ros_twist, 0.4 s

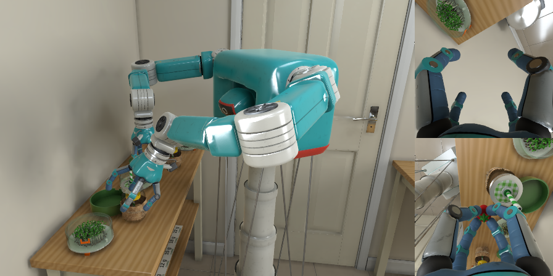R 409 -76 1057, 2 -1 -100, 32 -95 1, 16, tips 0 -14 122, 14 0 123, 0 15 123, -15 0 123. L 499 167 1077, 55 -14 -83, -78 28 -56, 93, tips 0 53 123, 52 0 123, 0 -53 123, -53 0 123. Base. Camera 564 886 1492, -34 -87 -35, -93 37 0

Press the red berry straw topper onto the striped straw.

right_twist: {linear: {x: 0.108, y: -0.030, z: 0.096}, angular: {x: -0.01, y: 0.01, z: -0.16}}
right_gripper: {position: 0.001}
right_thumb: {thumb_x: 0.000, thumb_y: 0.000, thumb_z: 0.000}
right_index: {index_x: 0.000, index_y: 0.000, index_z: 0.000}
right_middle: {middle_x: 0.000, middle_y: 0.000, middle_z: 0.000}
right_ring: {ring_x: 0.000, ring_y: 0.000, ring_z: 0.000}
left_twist: {linear: {x: 0.000, y: 0.000, z: 0.000}, angular: {x: 0.00, y: 0.00, z: 0.00}}
left_gripper: {position: 0.092}
left_thumb: {thumb_x: 0.000, thumb_y: 0.000, thumb_z: 0.000}
left_index: {index_x: 0.000, index_y: 0.000, index_z: 0.000}
left_middle: {middle_x: 0.000, middle_y: 0.000, middle_z: 0.000}
left_ring: {ring_x: 0.000, ring_y: 0.000, ring_z: 0.000}
cmd_vel: {linear: {x: 0.000, y: 0.000}, angular: {z: 0.000}}
